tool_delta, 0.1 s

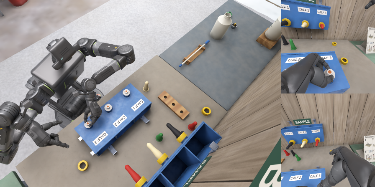R -302 796 195, 59 77 26, 41 0 -91, 72, tips 15 -12 123, 15 106 124, 6 44 75, -10 40 67, -21 39 60. L -254 1006 311, -42 74 -52, -78 0 63, 9, tips 15 -29 124, 15 -63 126, 6 -45 63, -10 -43 55, -22 -42 50. Base. Camera 1150, 4 89 45, 100 -4 0

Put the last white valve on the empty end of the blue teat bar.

R500500500500500500499t500500500i500500500m500500500r500500500l500500500 L499500501500500500491t500501500i500501500m500500500r500501500l500500500
